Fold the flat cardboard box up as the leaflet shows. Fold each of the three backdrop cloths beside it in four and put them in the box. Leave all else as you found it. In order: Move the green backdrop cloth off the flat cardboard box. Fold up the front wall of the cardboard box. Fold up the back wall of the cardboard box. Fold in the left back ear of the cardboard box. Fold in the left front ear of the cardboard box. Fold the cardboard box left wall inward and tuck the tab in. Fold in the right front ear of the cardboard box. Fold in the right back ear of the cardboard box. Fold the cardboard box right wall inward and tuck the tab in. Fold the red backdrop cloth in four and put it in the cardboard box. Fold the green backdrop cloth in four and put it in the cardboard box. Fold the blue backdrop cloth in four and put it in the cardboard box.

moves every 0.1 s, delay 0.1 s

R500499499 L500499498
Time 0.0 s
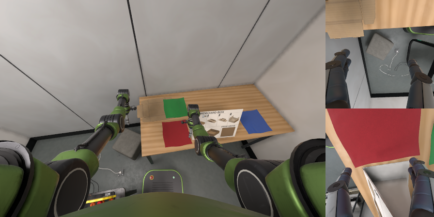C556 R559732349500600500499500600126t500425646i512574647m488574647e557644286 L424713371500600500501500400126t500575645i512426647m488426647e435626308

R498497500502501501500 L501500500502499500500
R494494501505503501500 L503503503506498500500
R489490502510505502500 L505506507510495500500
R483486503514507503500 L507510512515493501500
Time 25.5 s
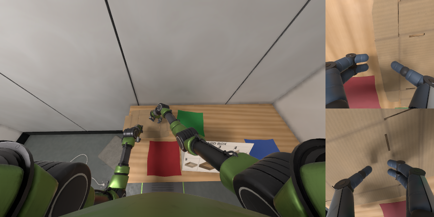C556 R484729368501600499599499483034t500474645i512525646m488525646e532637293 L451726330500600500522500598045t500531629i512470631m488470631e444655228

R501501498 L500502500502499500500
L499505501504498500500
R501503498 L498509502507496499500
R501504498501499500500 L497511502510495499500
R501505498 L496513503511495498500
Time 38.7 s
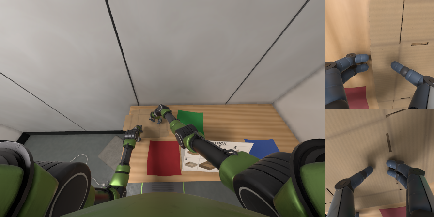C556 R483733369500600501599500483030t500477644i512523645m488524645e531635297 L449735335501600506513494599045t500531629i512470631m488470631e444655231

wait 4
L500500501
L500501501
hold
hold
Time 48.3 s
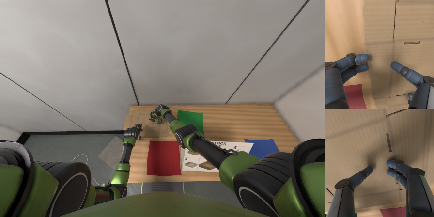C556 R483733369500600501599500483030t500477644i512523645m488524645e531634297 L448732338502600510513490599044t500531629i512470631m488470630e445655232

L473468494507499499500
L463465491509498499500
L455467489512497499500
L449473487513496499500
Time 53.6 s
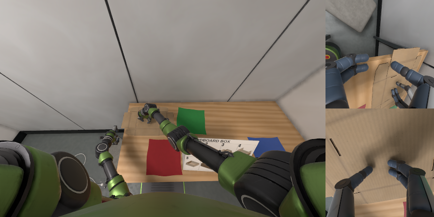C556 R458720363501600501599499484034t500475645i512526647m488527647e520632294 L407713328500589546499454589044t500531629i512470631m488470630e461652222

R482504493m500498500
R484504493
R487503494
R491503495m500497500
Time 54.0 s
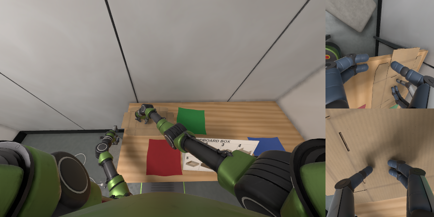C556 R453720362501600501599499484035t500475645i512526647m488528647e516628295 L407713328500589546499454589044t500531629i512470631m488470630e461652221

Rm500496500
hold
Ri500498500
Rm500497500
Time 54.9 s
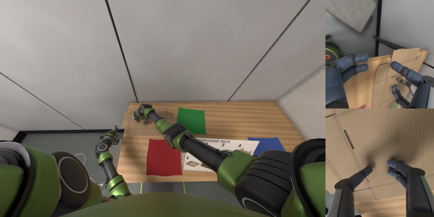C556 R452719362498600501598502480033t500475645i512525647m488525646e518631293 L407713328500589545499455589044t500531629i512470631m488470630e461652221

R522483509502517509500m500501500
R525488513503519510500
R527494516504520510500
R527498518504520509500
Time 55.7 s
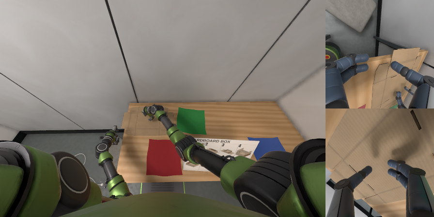C556 R468715373481597512579523443035t500474645i512526647m488526647e533644282 L407713328500589546499454589044t500531629i512470631m488470630e461652221

R518500513504512505500
R511500507
hold
R502499501501501500500
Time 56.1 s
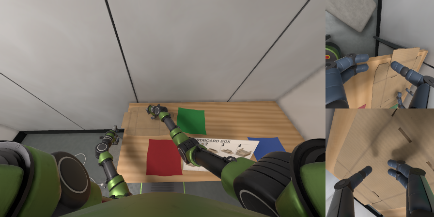C556 R472715376478596517572528436035t500474645i512526647m488526647e535645281 L407713328500589546499454589044t500531629i512470631m488470630e461652221

hold
hold
hold
Rt500505502i500498502m500498502
Rt500525502i500493505m500499506
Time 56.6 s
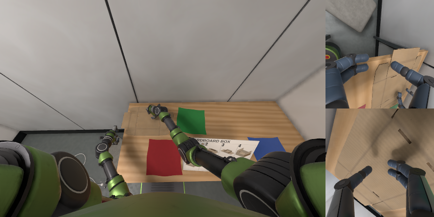C556 R472715377479596518572528436034t500475646i512526647m488526647e535645281 L407713328500589546499454589044t500531629i512470631m488470630e461652221

Rt500546496i500489508m500488508
Rt500556486i500490507m500487507
Rt500545482i500488503m500485503
Ri500491501
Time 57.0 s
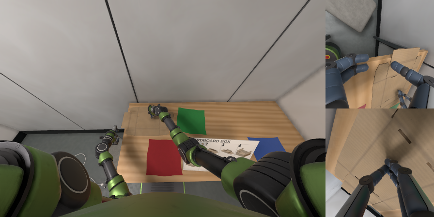C556 R472715377479596518572528436000t500520644i512522657m488522657e535645281 L407713328500589546499454589044t500531629i512470631m488470630e461652221

Rt500515490i500487498m500496500
Rt500509494i500480495m500489497
Rt500502496i500477485m500482488
Rt500489500i500483469m500484469
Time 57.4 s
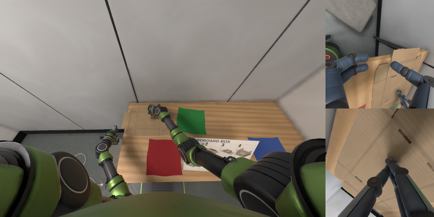C556 R472715377479596518572528436000t500520644i512518655m488520656e535645281 L407713328500589546499454589044t500531629i512470631m488470630e461652221

Rt500481500i500492460m500491456
Rt500481502i500498464m500495464
Rt500480506m500498476
Rt500479511i500500485m500498483
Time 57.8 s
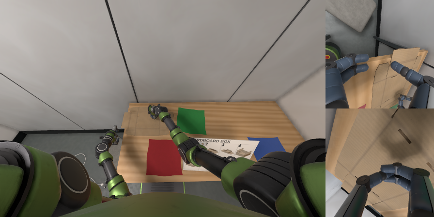C556 R472715377479596518572528436000t500523629i512512622m488513623e535645281 L407713328500589546499454589044t500531629i512470631m488470630e461652221

Ri500500488m500500487
Rt500482511i500502495m500501494
Rt500474518i500504501m500503500
Rt500448526i500518519m500517518
Rt500424526i500544530m500543529
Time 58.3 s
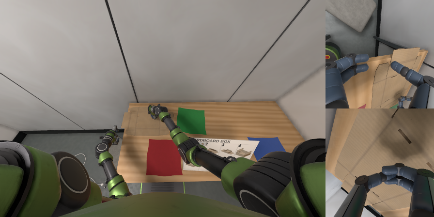C556 R472715377479596518572528436000t500521629i512512623m488514624e535645281 L407713328500589546499454589044t500531629i512470631m488470630e461652221

Rt500405518i500558526m500557525
Rt500408510i500563514m500562513
Rt500455491
Rt500484494i500511497
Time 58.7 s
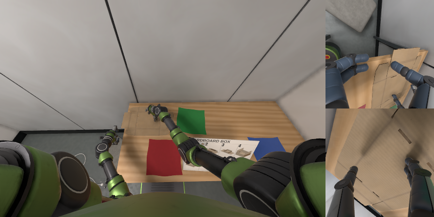C556 R472715377479596518572528436126t500427647i512574648m488574648e535645281 L407713328500589546499454589044t500531629i512470631m488470630e461652221

Ri500503498
Rt500500499i500499500m500499500
R501500498t500501500i500500499m500499500
R502500498499498499500i500502498m500499500
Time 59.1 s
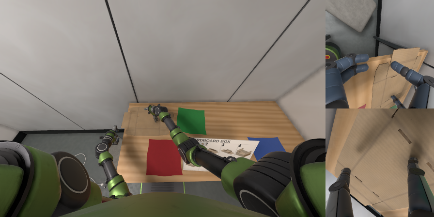C556 R472715377479596518572528436126t500423645i512571649m488575647e535645281 L407713328500589546499454589044t500531629i512470631m488470630e461652221

R504500497499497498500i500500499
R505500496498495497500i500505496
R506500495498494497500t500501500i500502496
R507499495497494497500i500508492
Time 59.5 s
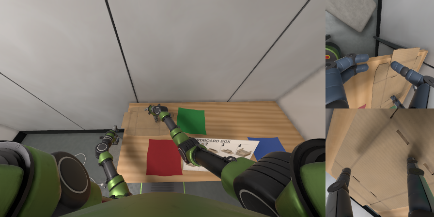C556 R473716376481597515575525439126t500424645i512571649m488575647e535645281 L407713328500589546499454589044t500531629i512470631m488470630e461652221

R507499495497494496500i500504497m500499500
R507499495497494496500
R506500495497494496500
R506500495497494496500i500499501
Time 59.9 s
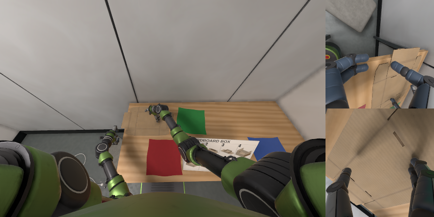C556 R476716374484598511580520444126t500425645i512575646m488574647e535644282 L407713328500589546499454589044t500531629i512470631m488470630e461652221

R506500495497494496500i500499501
R507500495498494496500
R507500495498494496500
R507500495498493496500
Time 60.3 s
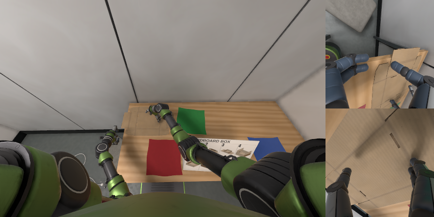C556 R477716373487599508584515448126t500425645i512574646m488574647e535644283 L407713328500589546499454589044t500531629i512470631m488470630e461652221

R506500495498493496500
R506500495498494496500
R506500495498494496500
R506500495498494496500
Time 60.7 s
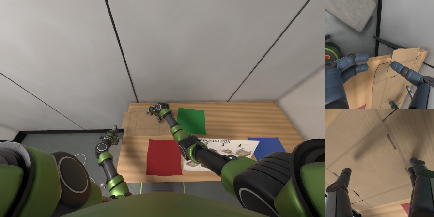C556 R479716371491600505588510454126t500425645i512574647m488574647e535643284 L407713328500589546499454589044t500531629i512470631m488470630e461652221

R506500495498494496500
R506500495498494495500
R507500495498494495500
R507500494498494495500
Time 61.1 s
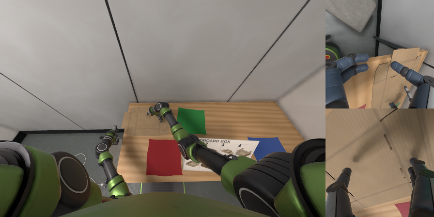C556 R481717370497600502592504461126t500425645i512574647m488574647e535643285 L407713328500589546499454589044t500531629i512470631m488470630e461652221

R506500495498494496500
R505500496499495497500
hold
hold
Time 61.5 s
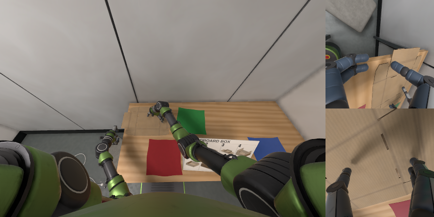C556 R483717369500600500594500466126t500425645i512574647m488574647e535642286 L407713328500589546499454589044t500531629i512470631m488470630e461652221

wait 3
R500501499
R500505499
R500509499
R501511499499500500500
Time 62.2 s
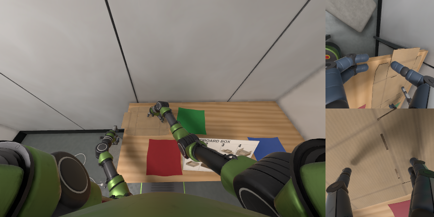C556 R483718369501600500594499466126t500425645i512574647m488574647e535642286 L407713328500589546499454589044t500531629i512470631m488470630e461652221

R501512499
R501512499
R501511499
R501510498
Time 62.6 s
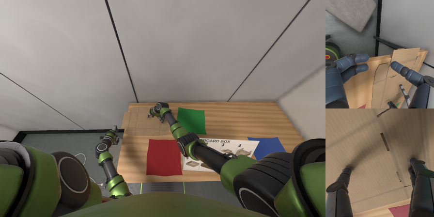C556 R483721369501600499594499466126t500424645i512575646m488575647e534641288 L407713328500589546499454589044t500531629i512470631m488470630e461652221

R501508498t500501501m500499500
hold
Ri500498501m500498500
hold
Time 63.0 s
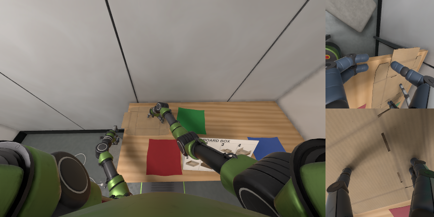C556 R483722370500600500594500466126t500425646i512576646m488576646e534641289 L407713328500589546499454589044t500531629i512470631m488470630e460653222

Ri500497501m500497501
hold
Rm500496502
R499506497i500496502
R496504497
R491503496
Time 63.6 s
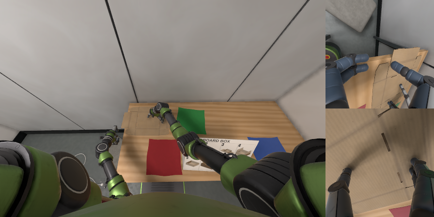C556 R482721370500600500594500466126t500425646i512576646m488576646e533641289 L407713328500589546499454589044t500531629i512470631m488470630e460652222

R486503495i500495502m500495502
R483503494m500495502
R481503493t500499499i500495502m500495502
R481503492i500495502
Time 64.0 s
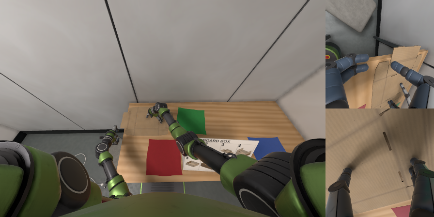C556 R478721369500600500594500466126t500425646i512575646m488574646e531640289 L407713328500589546499454589044t500531629i512470631m488470630e460652221

R481503493
R481503493
R482503494
R482503494
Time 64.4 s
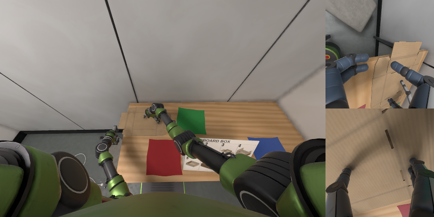C556 R472721367501600500594499466126t500424645i512574647m488573647e528638290 L407713328500589546499454589044t500531629i512470631m488470630e461652221

R482503494t500501501m500497501
R482503493
R482503493t500502501m500498501
R482503493i500497501
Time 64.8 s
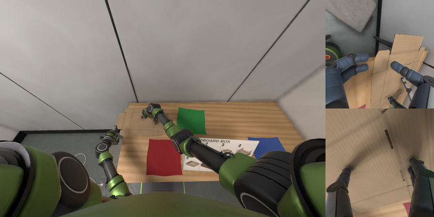C556 R467721366501600499594499466126t500424645i512573647m488573647e525636291 L407713328500589546499454589044t500531629i512470631m488470630e461652221

R482503494
R482503494t500502501
R482503494i500497501
R482503493
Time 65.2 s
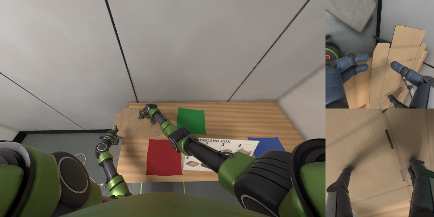C556 R461721365501600500594499466126t500424645i512574647m488573647e521633293 L407713328500589546499454589044t500531629i512470631m488470630e461652221

R482503493
R482503493t500502501
R483503493m500498501
R485503494m500498500
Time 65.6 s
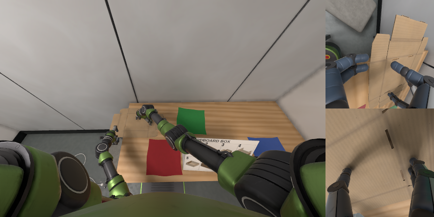C556 R455721364500600500594499466126t500425645i512574647m488574647e517630295 L407713328500589546499454589044t500531629i512470631m488470630e461652221

R487503494i500497500
Rm500498500
hold
R499503496i500499501m500499501
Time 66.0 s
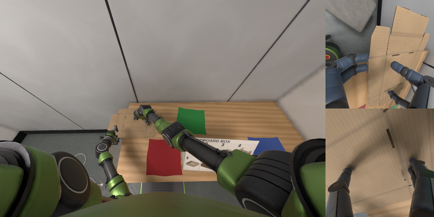C556 R451721363500600500594500466126t500426646i512573646m488573646e514627296 L407713328500589546499454589044t500531629i512470631m488470630e461652221

hold
hold
hold
Rt500499499
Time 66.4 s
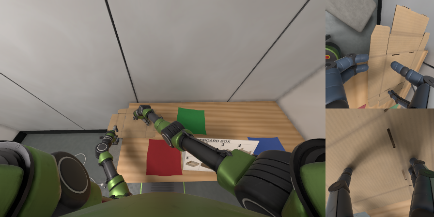C556 R450721363500600500594500466126t500427646i512574646m488574647e514627296 L407713328500589546499454589044t500531629i512470631m488470630e461652221

R501505496
R501506496
R501506496t500498499i500498501
hold
R502507496
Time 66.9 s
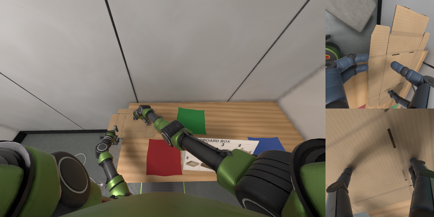C556 R450721364500600500594500466126t500427646i512574646m488575646e513625297 L407713328500589546499454589044t500531629i512470631m488470630e460652222

Rt500497499m500497501
hold
hold
Rt500497499m500496501
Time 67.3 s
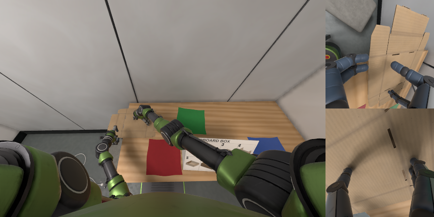C556 R450721364500600500594500466126t500426646i512575647m488575646e512625298 L407713328500589546499454589044t500531629i512470631m488470630e460652222

Rt500496499i500497502
Rm500496502
hold
Ri500496501 L500502500
Rt500496498 L500505500
Rt500496498m500496502 L500510500
R502506495 L499514500
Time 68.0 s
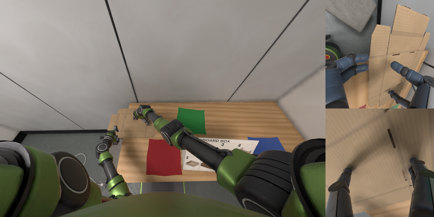C556 R450721364500600500594500466126t500425646i512574646m488575647e512625298 L407715328500589546499454589044t500531629i512470631m488470630e460653222

Rt500496498 L499517501
Rm500496501 L499517501
L500518501
Rm500496501 L500518501
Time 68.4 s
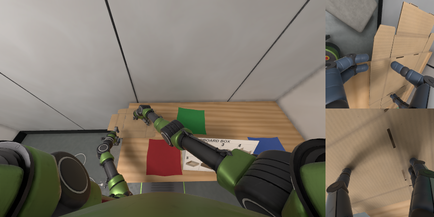C556 R450721364501600500594499466126t500424645i512574647m488574647e513625297 L407720328500589546499454589044t500531629i512470631m488470630e459653223

L501517502
R501506496 L500517503
L500513507
R501507496t500499500 L500509512
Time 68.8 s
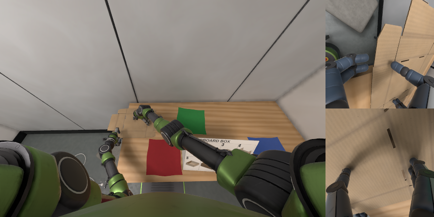C556 R450721364501600500594499466126t500424645i512574647m488574646e513625297 L407725329500589546499454589044t500531629i512470631m488470630e458653225

L500505515
L500503516
Rt500499500 L500501515
Rm500495502 L500500513
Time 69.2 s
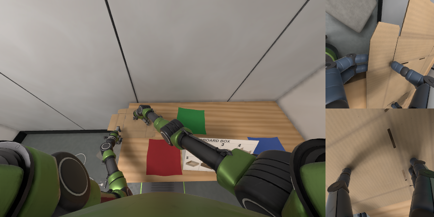C556 R450721364500600500594500466126t500424645i512574646m488575646e512624298 L407727334500589546499454589044t500531629i512470631m488470630e455654228

R502506495 L500500508
Ri500496502
L500500502
hold
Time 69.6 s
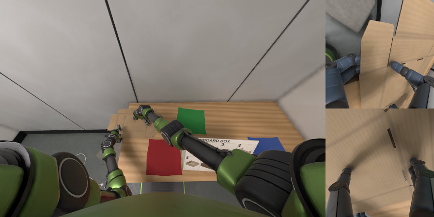C556 R450721364500600500594500466126t500424646i512574647m488574646e513625297 L407727337500589546499454589044t500531629i512470631m488470630e453655229

Rt500499499
Rt500500499
Rm500495502
hold
L500499499
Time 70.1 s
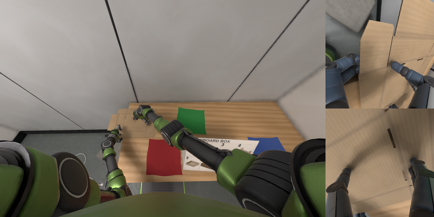C556 R450721364501600500594499466126t500424645i512574647m488574646e513625297 L407727337500589546499454589044t500531629i512470631m488470630e453655229

Rt500500501
hold
R502507496i500496502
Rt500501500m500494502
Rt500501500
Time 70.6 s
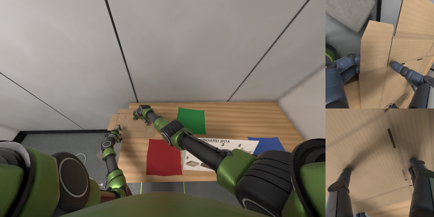C556 R450721364500600500594500466126t500424646i512575647m488574646e512625298 L407727337500589546499454589044t500531629i512470631m488470630e453655229

Ri500495501
R502507495 L500499500
Rm500494503 L500498500
L501496500499500500500
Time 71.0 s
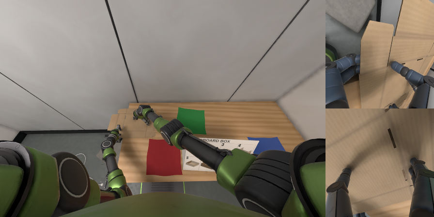C556 R450721364500600500594500466126t500424645i512575646m488575646e512625298 L407727337500589546499454589044t500531629i512470631m488470630e453655229

Rt500501501m500493503 L501494499
Ri500495502 L500492499498500500500
L500491499498500500500
L500491500
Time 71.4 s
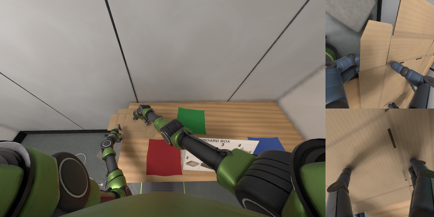C556 R450721364500600500594500466126t500424646i512574646m488575647e512625298 L407725336500590544499456590044t500531629i512470631m488470631e453655229

L500490500498500500500m500501500
R502506495 L500490500498500500500
L500489501498500500500m500502499
Ri500494502 L500489502498500500500
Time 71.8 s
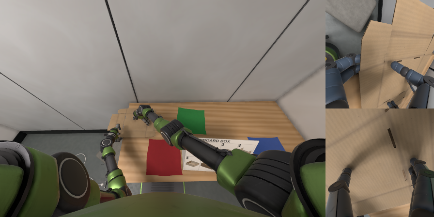C556 R450721364500600500594500466126t500425646i512574646m488575647e513625297 L407722337500590543499457590045t500531629i512470631m488468632e453655228

Ri500494503m500492502 L500489502498500500500m500504498
Rt500502500 L500489503498500500500
L501491502i500501499m500505497
L501493502498500500500
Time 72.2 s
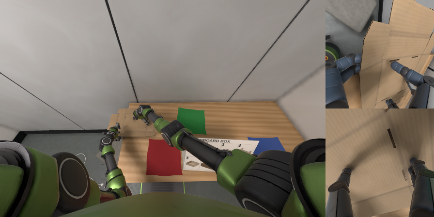C556 R450721364500600500594500466126t500424645i512574647m488573647e513626297 L407720337499591541499459591046t500531629i512469631m488467632e453655228

Rm500494502 Lm500506497
Lm500506496
Rt500502502 Lm500507496
Rt500503502 Lm500507496
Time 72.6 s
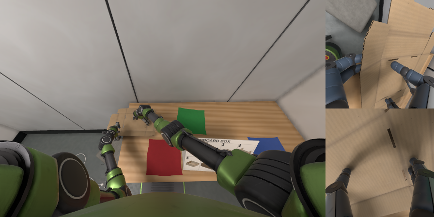C556 R450721364500600500594500466126t500424645i512574647m488573647e513626297 L407719338499592540500460592045t500531629i512470631m488468632e453655229

Rm500495503 Li500501499m500507496
hold
Rm500495502 Li500501499
hold
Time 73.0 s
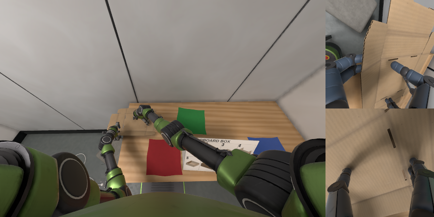C556 R450721364500600500594500466126t500425645i512574647m488573647e513626297 L407719338499592540500460592044t500531629i512470630m488469631e453655229

R503509495i500495501 Lm500507497
R503511495
Rm500496501 Li500501500
R504512494t500503501m500495502
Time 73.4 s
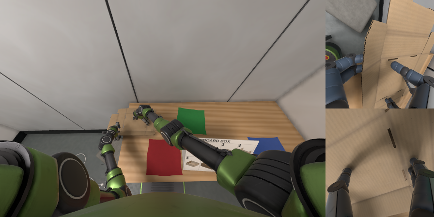C556 R450721364500600500594500466126t500425646i512574646m488574647e512624298 L407719338499592540500460592044t500531629i512470630m488470631e453655229

hold
Rt500502501
Ri500493503
Ri500492503m500493503
